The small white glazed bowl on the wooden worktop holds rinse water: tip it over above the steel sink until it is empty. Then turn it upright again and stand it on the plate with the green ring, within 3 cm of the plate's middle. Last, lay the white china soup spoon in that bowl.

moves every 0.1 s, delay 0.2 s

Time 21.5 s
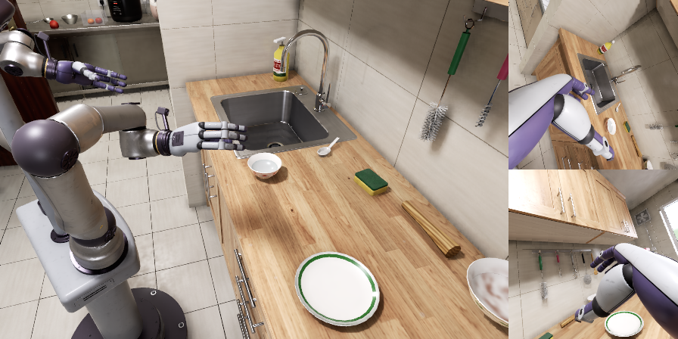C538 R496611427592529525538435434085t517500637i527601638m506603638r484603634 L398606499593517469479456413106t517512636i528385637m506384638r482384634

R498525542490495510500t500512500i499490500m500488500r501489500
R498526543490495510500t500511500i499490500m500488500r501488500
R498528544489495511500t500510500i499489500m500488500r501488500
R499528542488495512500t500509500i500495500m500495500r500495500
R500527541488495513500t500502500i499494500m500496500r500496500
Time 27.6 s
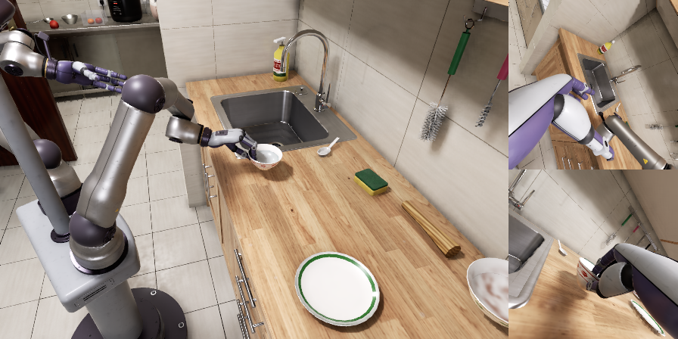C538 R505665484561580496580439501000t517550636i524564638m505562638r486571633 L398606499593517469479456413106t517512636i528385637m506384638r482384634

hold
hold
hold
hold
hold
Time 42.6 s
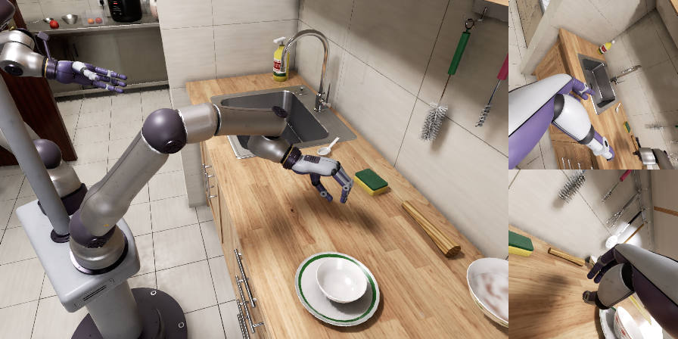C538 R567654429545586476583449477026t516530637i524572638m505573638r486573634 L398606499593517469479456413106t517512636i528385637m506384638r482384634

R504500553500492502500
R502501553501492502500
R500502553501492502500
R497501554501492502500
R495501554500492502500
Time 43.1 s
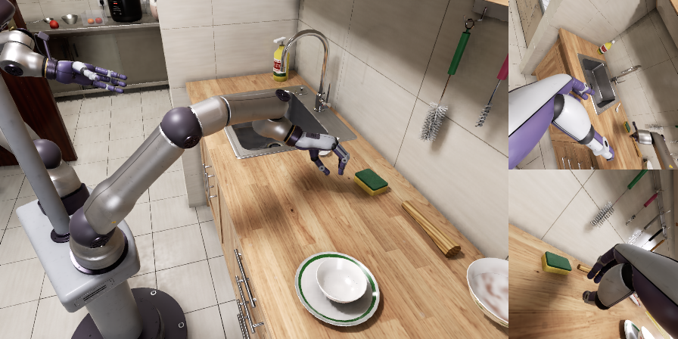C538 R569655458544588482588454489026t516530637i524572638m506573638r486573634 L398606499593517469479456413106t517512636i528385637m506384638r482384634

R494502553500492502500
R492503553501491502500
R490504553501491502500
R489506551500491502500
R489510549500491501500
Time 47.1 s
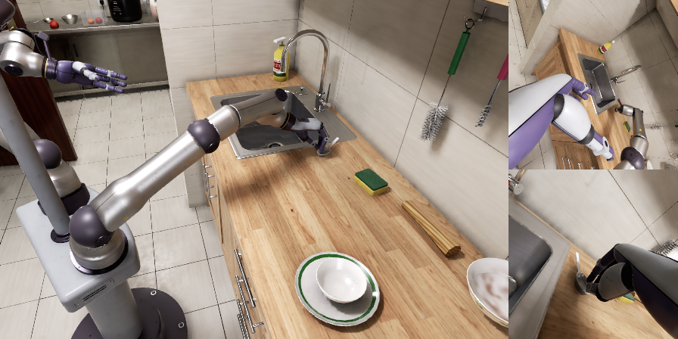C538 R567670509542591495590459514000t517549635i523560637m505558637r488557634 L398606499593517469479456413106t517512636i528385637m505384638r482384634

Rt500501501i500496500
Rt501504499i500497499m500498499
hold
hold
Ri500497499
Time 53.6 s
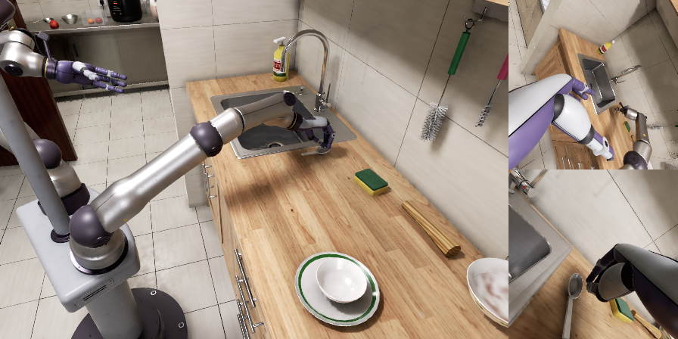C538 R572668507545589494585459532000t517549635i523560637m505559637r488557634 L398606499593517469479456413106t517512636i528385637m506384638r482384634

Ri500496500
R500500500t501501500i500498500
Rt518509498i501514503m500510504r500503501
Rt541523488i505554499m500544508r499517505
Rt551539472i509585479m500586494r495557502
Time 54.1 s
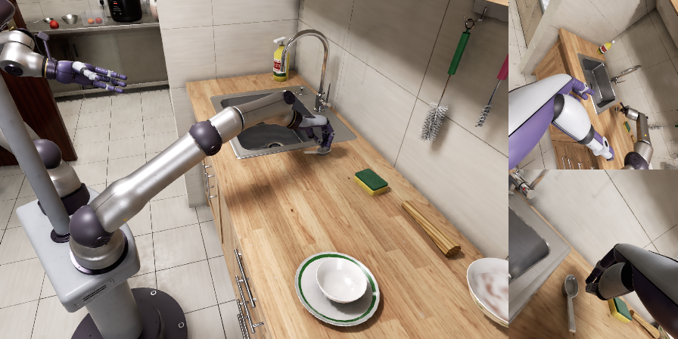C538 R572667507545589494585459532000t517546637i523559639m506556638r488557634 L398606499593517469479456413106t517512636i528385637m505384638r482384634

Rt535549458i508578469m500593476r492583486
Rt507548455i506550467m500564472r492578473
Rm500529479
Rt492512489i500504496m500511489
Rt497498503i498482517m500495504r499505495
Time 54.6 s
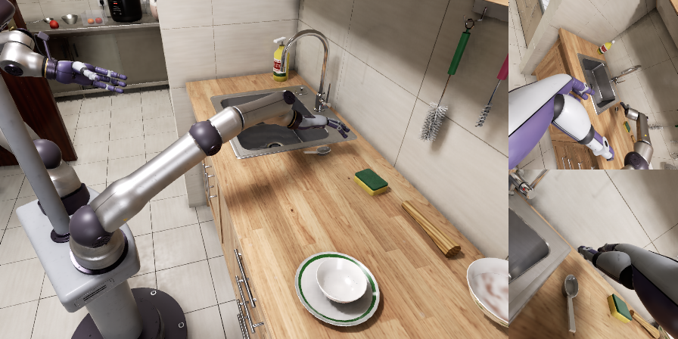C538 R572667507545589494585459532035t571605589i533654611m506659622r479645620 L398606499593517469479456413106t517512636i528385637m505384638r482384634

Rt496482512i494448533m500453524r503473517
Rt486467513i491414529m500395511r508416519
Rt473454506i492415512m500390484r510388489
Rt468455494m500421460r508408465
Rt475470492
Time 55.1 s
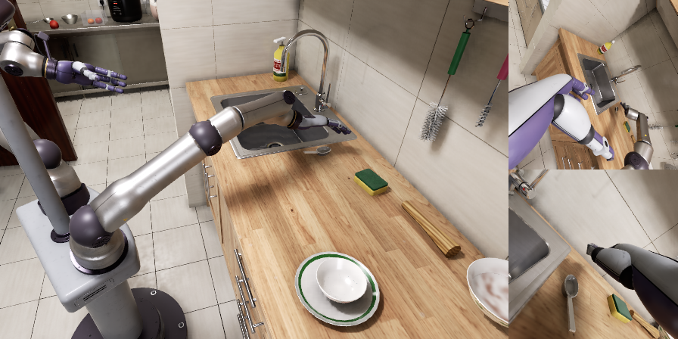C538 R572667507545589494585459532000t555590597i526592642m505591641r484602636 L398606499593517469479456413106t517512636i528385637m505384638r482384634

Rt485483494
Rt492496496i500499500m500497494r500495490
R500502501t496497497r500497492
R500507505500498500500r500498493
R501511508500497500500
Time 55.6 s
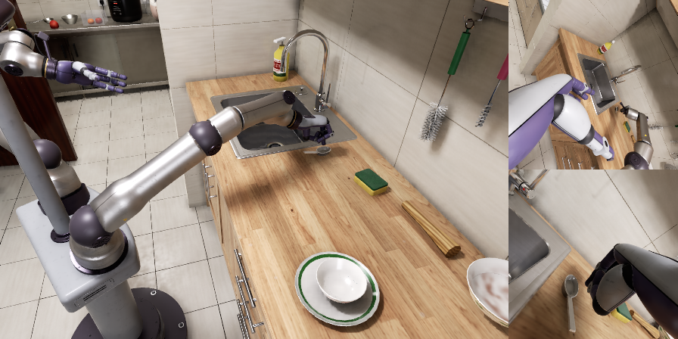C538 R572667507545589494585459532000t525551590i523553637m505537600r489532594 L398606499593517469479456413106t517512636i528385637m505384638r482384634

R501514507501497501500
R500514505501497501500
R499513502500497500500
R498511501500497500500
R497508498501497501500
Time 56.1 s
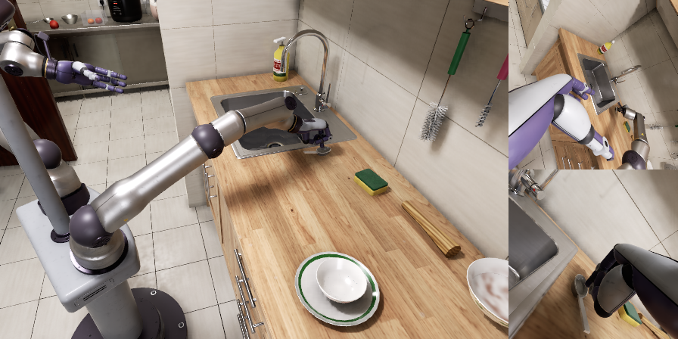C538 R572674510544590497584460536000t523549588i522552637m506537599r489531588 L398606499593517469479456413106t517512636i528385637m505384638r482384634

R494506496
R486503492500499501500
R478500488499499502500
R472499484499499503500
R469500483499499503500
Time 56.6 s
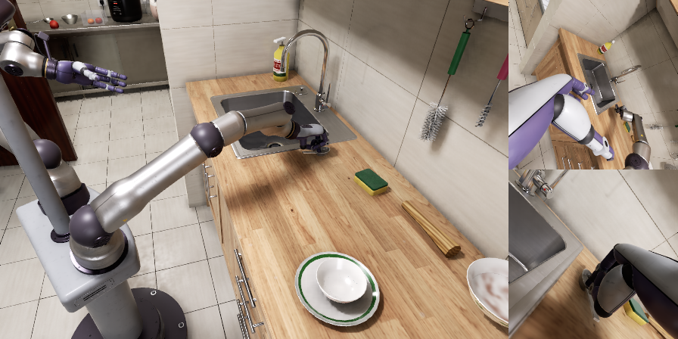C538 R567677508543590499583460540000t523549588i522552637m506537599r489531588 L398606499593517469479456413106t517512636i528385637m506384638r482384634

R468500481498500503500
R468500481498500503500
R468500482
R468500482499500502500
R468500482499500503500
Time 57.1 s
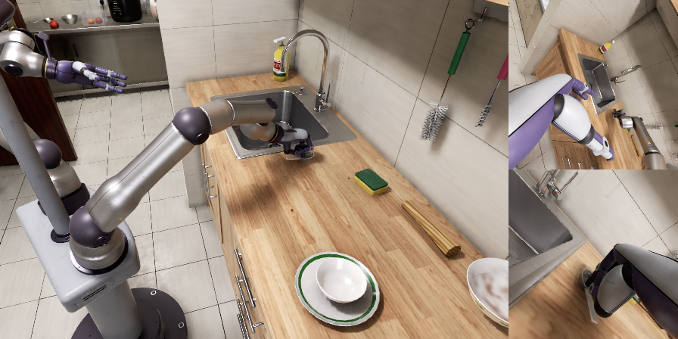C538 R550677498540592498584464541000t523549588i522552637m506537599r489531588 L398606499593517469479456413106t517512636i528385637m505384638r482384634

R469500482
R472500484499500502500
R477500487
R484500490
R491500495
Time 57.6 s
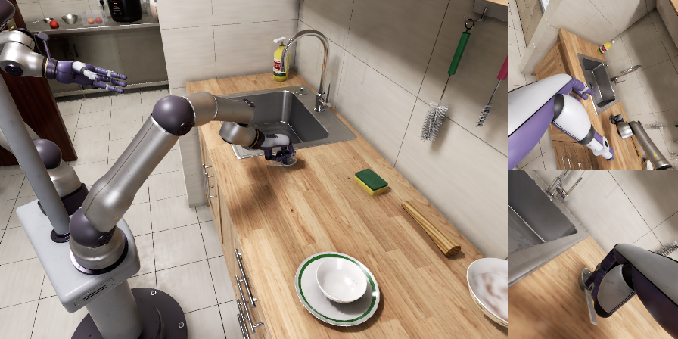C538 R534677489537593498585467542000t523549588i522552637m506537599r489531588 L398606499593517469479456413106t517512636i528385637m506384638r482384634

R498496499
R502490502
R503484502
R502479501
R501475501
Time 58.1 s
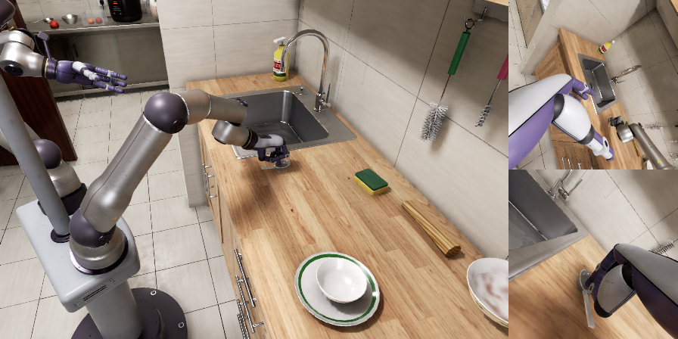C538 R531674487537593497585468542000t523549588i522552637m505537599r489531588 L398606499593517469479456413106t517512636i528385637m506384638r482384634

R501474501
R501477501
R501483500
R500492500
hold
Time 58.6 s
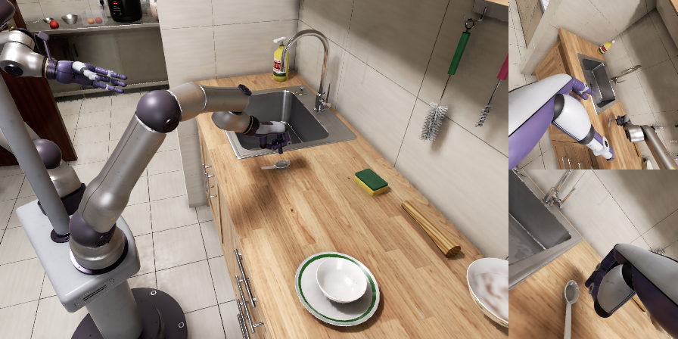C538 R532661488537593497585468542000t523549588i522552637m505537599r489531588 L398606499593517469479456413106t517512636i528385637m505384638r482384634

hold
hold
Rt500500504i500505502m500500501
Rt498495525i502519505m500509514r500504509
Rt496474545i504542504m500534532r499522532
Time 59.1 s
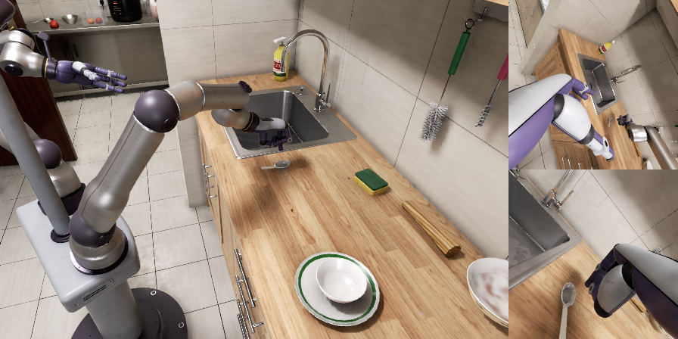C538 R532660488537593497585468542000t523549588i522552637m505537599r489531588 L398606499593517469479456413106t517512636i528385637m506384638r482384634

R500499500t493448543i505552499m500565536r496554545
Rt495444524m500560524r494574535
Rt498466506m500540508r495563515
Rt500485498i501510497m500519500r497536501
Rt500494498m500513499r499515498
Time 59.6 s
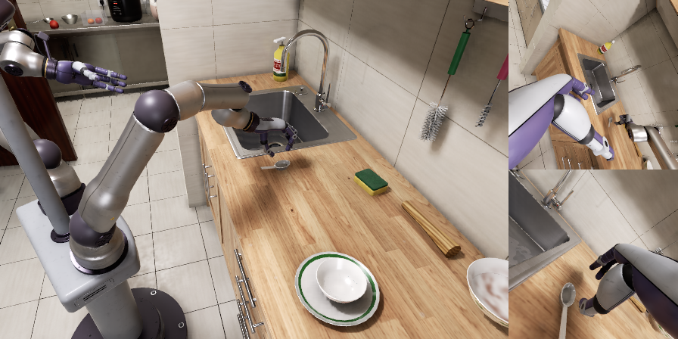C538 R532660488537593497585468542090t517497638i528608639m506599638r485591636 L398606499593517469479456413106t517512636i528385637m506384638r482384634

hold
Rm500505500
hold
hold
hold
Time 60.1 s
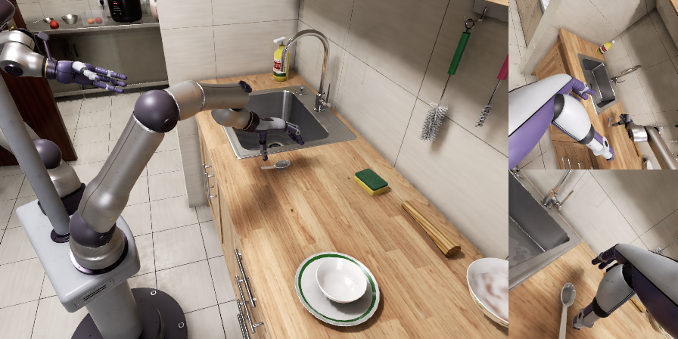C538 R532660488537593497585468542106t517488635i528615637m505616638r482616634 L398606499593517469479456413106t517512636i528385637m506384638r482384634

Rt500502501m500499500
R500500500500498500500t500512502i499494501m500494500r501494500
R500500500500496499500t500517502i499489501m500488500r501488500
R501499500500494497500i499488500m500488500
R501498500501491496500t500510500i499490500m500488500r501489500
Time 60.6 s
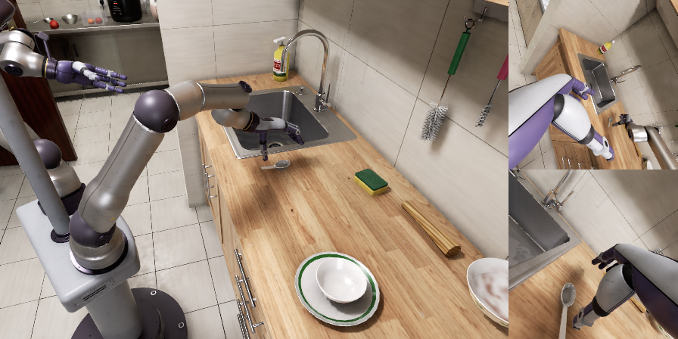C538 R532660488537593498584468544101t517494637i528611638m505613638r483613634 L398606499593517469479456413106t517512636i528385637m506384638r482384634

R500497500501487495500t500509499i499490499m500488500r501489500
R500496500501484494500t500508499i499489500m500488500r501489500
R500496499501483494500t500504500i499490500m500495500r501490500
R500496499501482495500t500503500i499495500m500495500r500495500
R500497499501482495500t500503500i500499500m500499500r500497500
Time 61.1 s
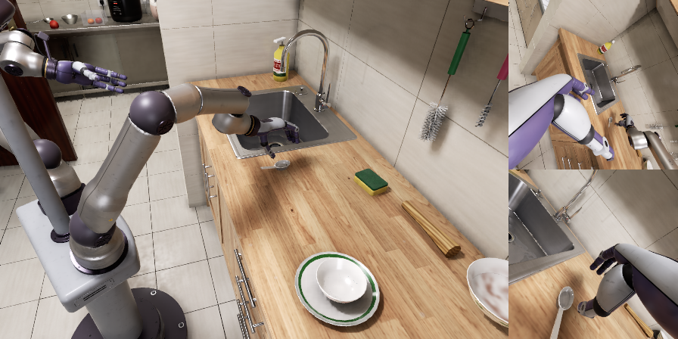C538 R532658488545589508569460561065t517512637i526593638m506593638r484595634 L398606499593517469479456413106t517512636i528385637m506384638r482384634

R499497499501482495500t500508500i500498500m500497500
R499498500500482496500t499500500i500499500m500499500
R500498498499482496500t500498500
R499499498498482497500m500499500
R499500498497482497500
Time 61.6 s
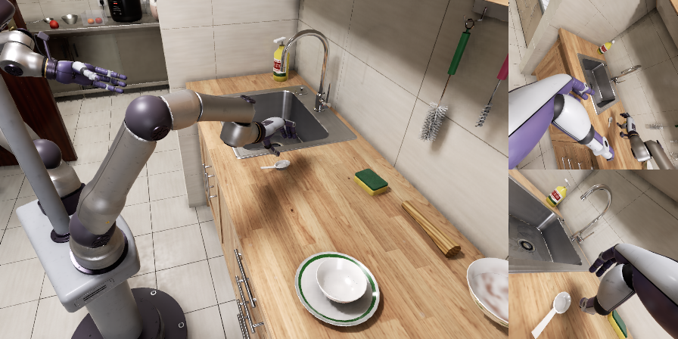C538 R532657489547585524540455580057t517516637i526589638m505590638r485591634 L398606499593517469479456413106t517512636i528385637m505384638r482384634

R499501499497482498500
R499501499496482498500
R499502499495483498500
R499503499494483498500
R499504499494483498500
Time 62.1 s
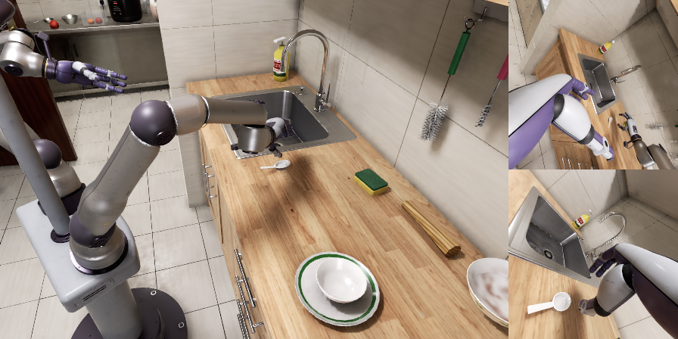C538 R531657488541585534508459591060t517513637i526589638m505590638r485590634 L398606499593517469479456413106t517512636i528385637m505384638r482384634

R499505499493483498500
R500505499492484498500
R499506499491484498500
R499506500490484499500
R499507500490484499500
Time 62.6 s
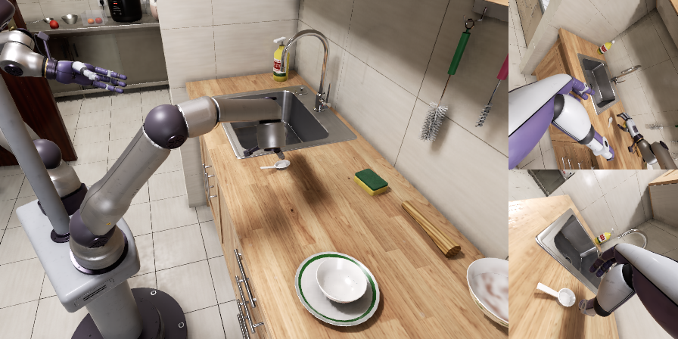C538 R530659487534588534477472593060t517513637i526589638m506590638r485590634 L398606499593517469479456413106t517512636i528385637m505384638r482384634

R499508500490486499500
R500507500490488499500
R500506501492491499500
R500504501494494500500
R500503500496496500500
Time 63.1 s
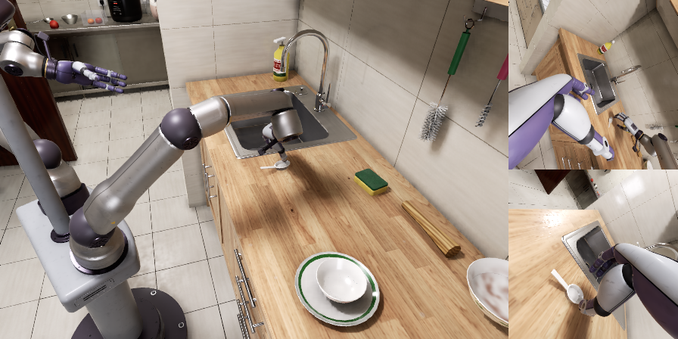C538 R530663487528593525452490587060t517513637i526589638m506590638r485590634 L398606499593517469479456413106t517512636i528385637m506384638r482384634

R500502500498498500500
R500501500499499500500
hold
hold
hold
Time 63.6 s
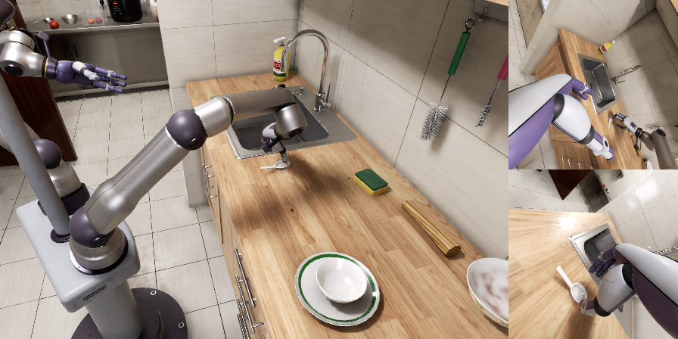C538 R530665487526594522447495585060t517513637i526589638m505590638r485590634 L398606499593517469479456413106t517512636i528385637m506384638r482384634

R504506503
R508514506
R510522507
R510525507500501499500
R508523505
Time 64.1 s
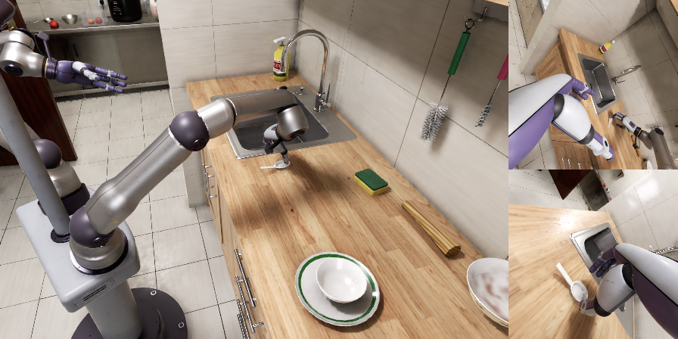C538 R532669488526594522447495585060t517513637i526589638m506590638r485590634 L398606499593517469479456413106t517512636i528385637m506384638r482384634

R503517502
R501508501
hold
R500500500
hold
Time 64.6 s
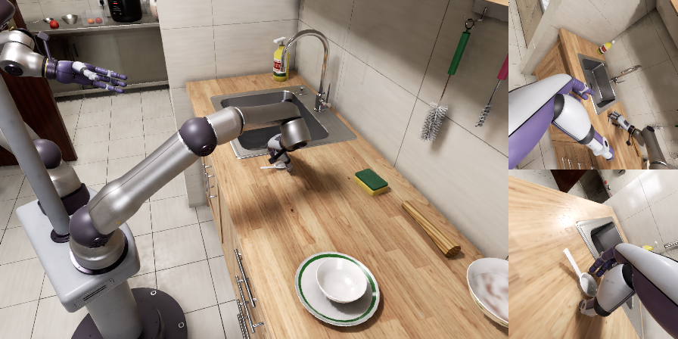C538 R535678490527594521448495585060t517513637i526589638m506590638r485590634 L398606499593517469479456413106t517512636i528385637m506384638r482384634

Rt500503500i500497500m500497500r500497500
R500501500t500505500i500495500m500495500r500495500
R500502500m500495500r500495500
R500502500t500505500i500495500m500495500r500495500
Rt500504500i500495500m500495500r500495500
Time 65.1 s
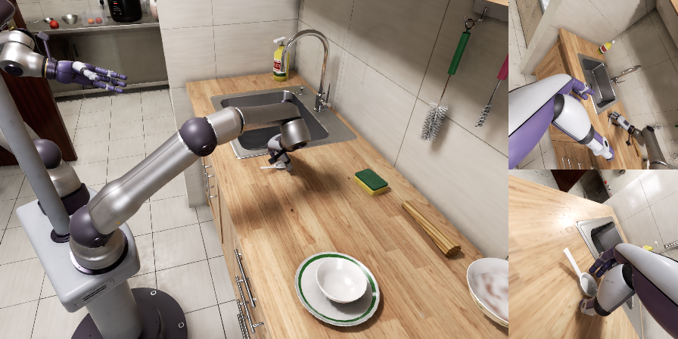C538 R534678490527594521448495585053t517516637i526586638m506586638r485587634 L398606499593517469479456413106t517512636i528385637m505384638r482384634

Rt500504500i500495500m500495500r500495500
Rt500504500i500495500m500495500r501494500
Rt500504500i500495500m500495500r501494500
Rt500504500i500495500m500495500r501494500
Rt499504500i499495500m500495500r501494500
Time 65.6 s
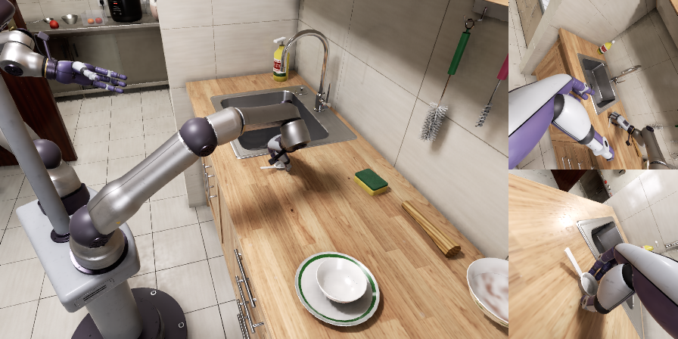C538 R534678490527594521448495585040t517522637i525578638m506579638r486579634 L398606499593517469479456413106t517512636i528385637m506384638r482384634

Rt499504500i500495500m500495500r501494500
Rt499500500i499495500m500494500r501494500
Rt500504499i500498499m500499499
R500498500t501510498i500497499m500499499
R500496500t502516496i500495498m500498498
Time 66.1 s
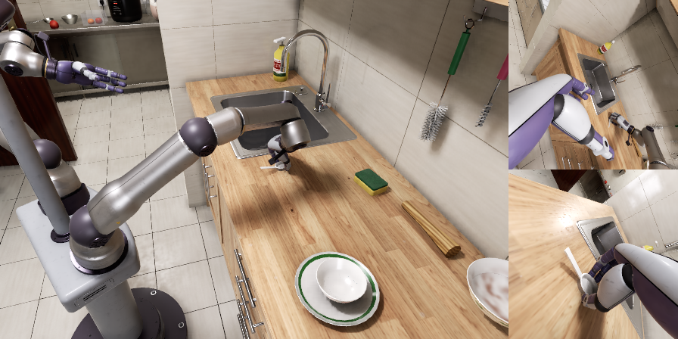C538 R534678490527594521448495585032t516523637i524572638m505573639r487570634 L398606499593517469479456413106t517512636i528385637m506384638r482384634

R500492500t501514497i499493498m500496498
R500488500t501513497i499492498m500494498r500499500
R500485500t501512498i499491498
R500484500
R500485500
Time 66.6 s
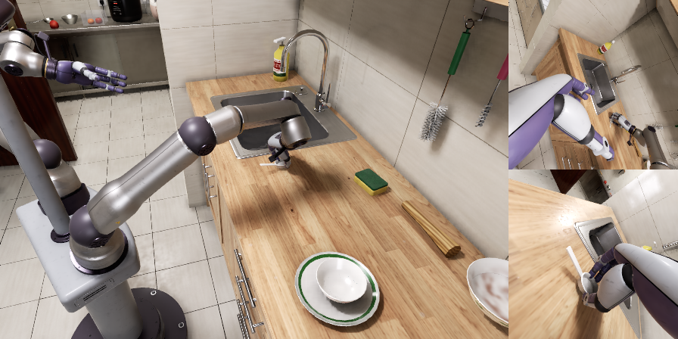C538 R534674490527594521448495585030t517527636i524573638m506574638r487568634 L398606499593517469479456413106t517512636i528385637m505384638r482384634

R500488500
hold
R500498500
hold
hold
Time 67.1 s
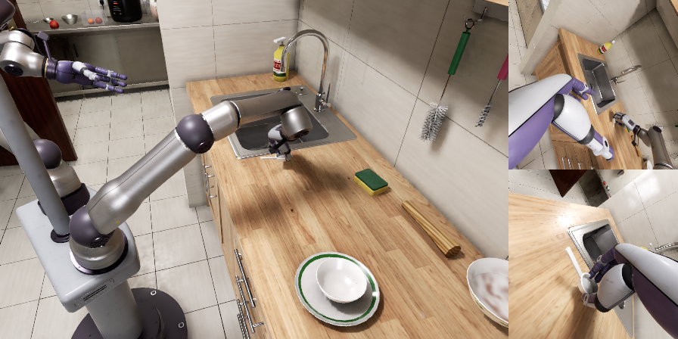C538 R534668490527594521448495585030t517526637i524573638m506574638r487568634 L398606499593517469479456413106t517512636i528385637m506384638r482384634

R502493499
R504486495500501500500
R511481485500505501500
R519480473500509502500
R524483463500512503500
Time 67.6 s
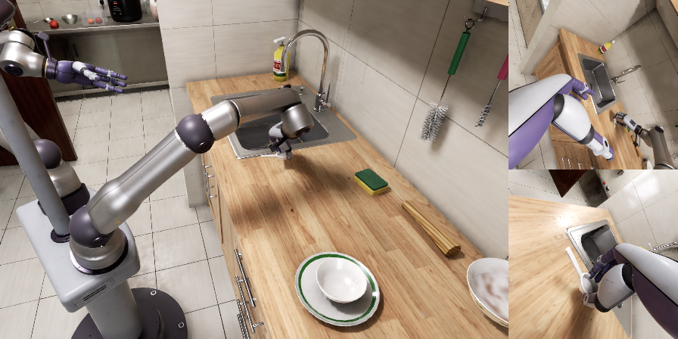C538 R536664488527594521449495586030t517526637i524573638m506574638r487568634 L398606499593517469479456413106t517512636i528385637m505384638r482384634

R526488458500513503500
R525492455500514503500
R524493453500514503500
R522494452500514502500
R520496452499514502500
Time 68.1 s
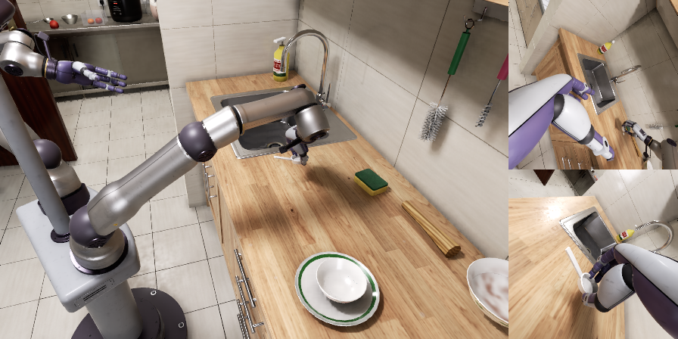C538 R549657467526595515471493596030t517526637i524573638m506574638r487568634 L398606499593517469479456413106t517512636i528385637m506384638r482384634

R518496451499514503500
R517496450500514503500
R515496450500514502500
R513496450500514502500
R511497450500514502500
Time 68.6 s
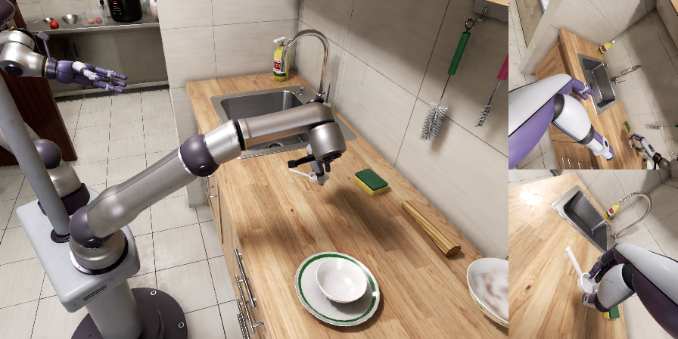C538 R559654439524597508498492600030t517526637i524573638m505574638r487568634 L398606499593517469479456413106t517512636i528385637m506384638r482384634

R509497449499514502500
R507497448499513502500
R505497447500514502500
R503499448500514502500
R502499449500514502500
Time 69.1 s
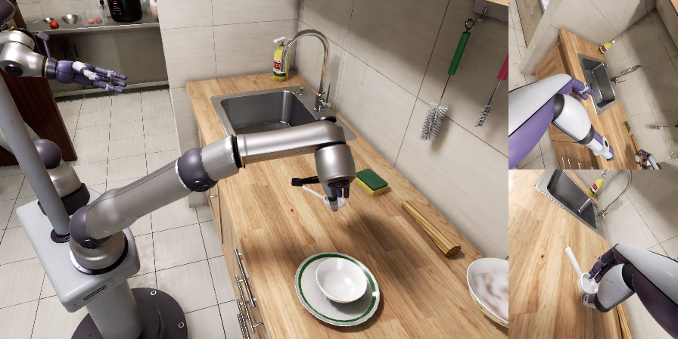C538 R564653411522598502524493597030t517526637i524573638m505574638r487568634 L398606499593517469479456413106t517512636i528385637m506384638r482384634

R501501448500514502500
R498504447500514501500
R497509449499514501500
R496515452499513502500
R495523462500510502500
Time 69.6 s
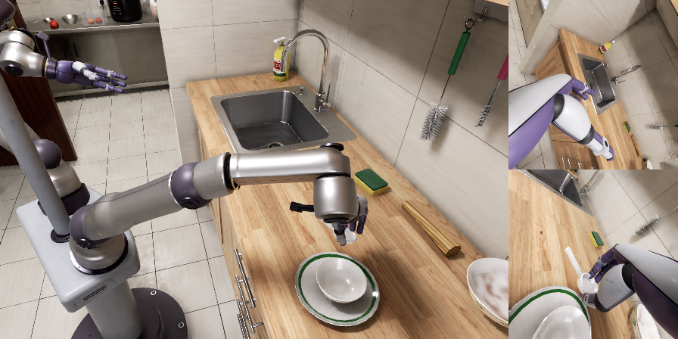C538 R564654382519598497549493587030t517526637i524573638m506574638r487568634 L398606499593517469479456413106t517512636i528385637m505384638r482384634

R495528474500507501500
R496526486
R497521493499501501500
R498514498
R499509499
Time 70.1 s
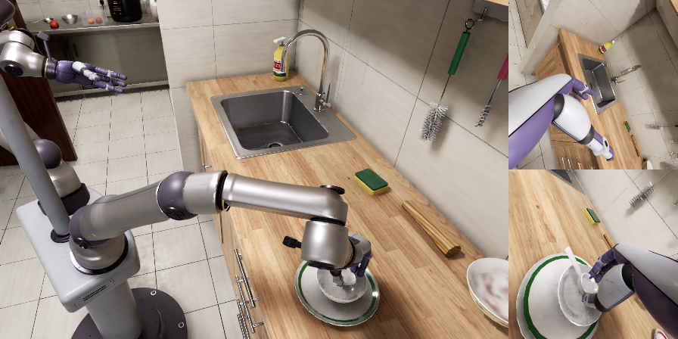C538 R562666367515599495561495579030t517526637i524573638m505574638r487568634 L398606499593517469479456413106t517512636i528385637m506384638r482384634

R499505500500501500500
R499505500
R499504500
R499504500
hold
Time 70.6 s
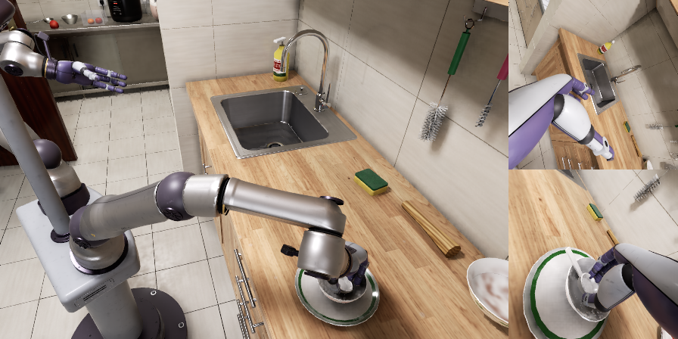C538 R561671366515599494562495579030t517526637i524573638m505574638r487568634 L398606499593517469479456413106t517512636i528385637m505384638r482384634

hold
hold
hold
Rt501510498i500494499m500496499
Rt500503500i500498500m500499500
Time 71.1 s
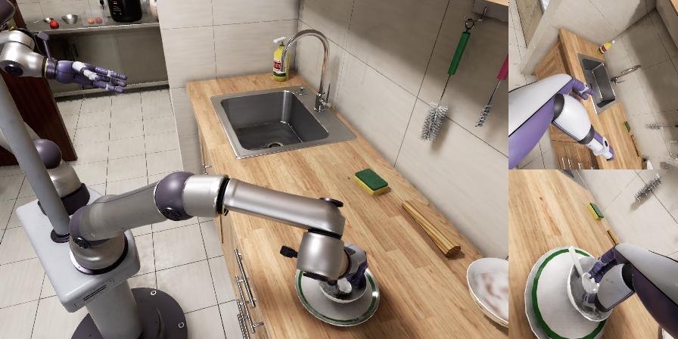C538 R561671366515599494562495579030t517527637i524573638m505574638r487568634 L398606499593517469479456413106t517512636i528385637m505384638r482384634

Rt500499500i500501500m500501500r500501500
Rt500499500i500501500m500501500r500502500
Rt500498500i500502500m500502500r500503500
Rt500498500i500502500m500503500r500503500
Rt500496500i500504500m500504500r500504500
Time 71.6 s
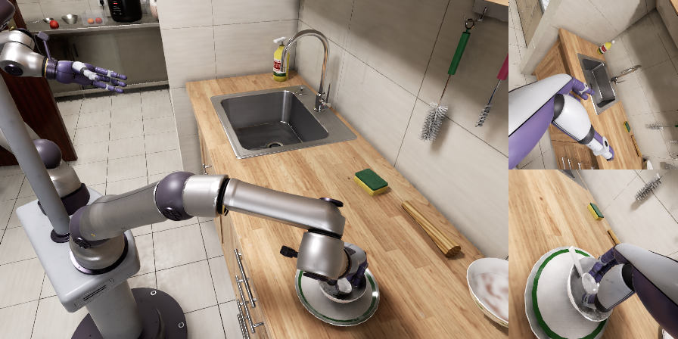C538 R561672366515599494561495579033t516525637i525574638m505575638r487569634 L398606499593517469479456413106t517512636i528385637m505384638r482384634

Rt500497500i500505500m500504500r499506500
Rt500499500r499506500
Rr499506500
Rr500505500
hold
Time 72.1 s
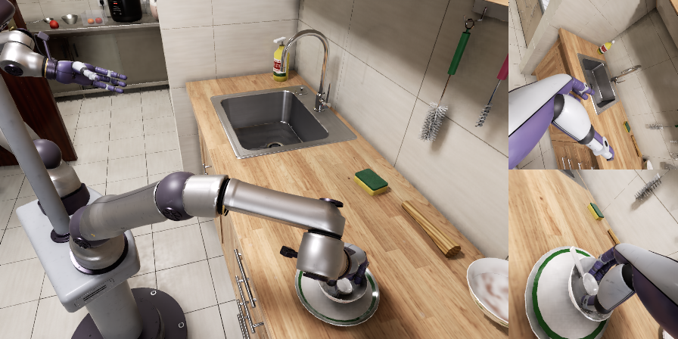C538 R561672366515599494561495579042t516522637i525580638m505580638r486576634 L398606499593517469479456413106t517512636i528385637m506384638r482384634

R500499500
R500494500
R499486500
R496476501r500502500
R493466502
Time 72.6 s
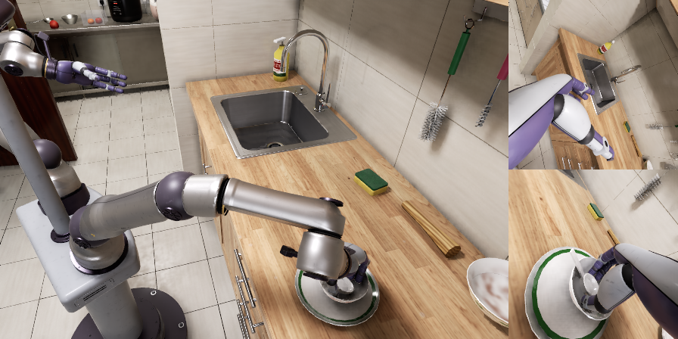C538 R561670366515599494561495579042t516522637i525580638m506580638r486579634 L398606499593517469479456413106t517512636i528385637m506384638r482384634

R487460503t500501500r500501500
R482460504
R476462506
R471466507
R468472507
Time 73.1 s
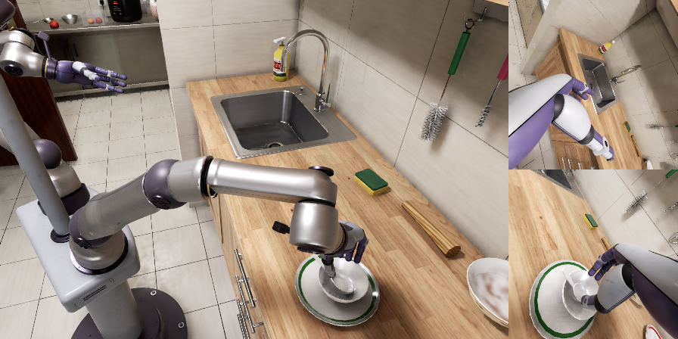C538 R554650368515599494562495579041t516523637i525580638m505580638r486581634 L398606499593517469479456413106t517512636i528385637m505384638r482384634

R469479507
R476486506
R483491504
R492497502
hold
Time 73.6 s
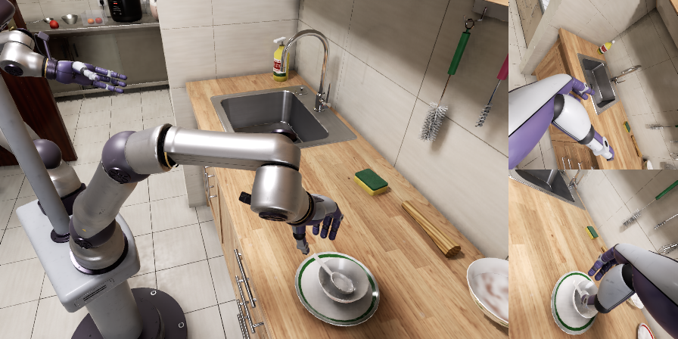C538 R539638371515599494562495579041t516523637i525580638m506580638r486581634 L398606499593517469479456413106t517512636i528385637m505384638r482384634

hold
hold
hold
hold
hold
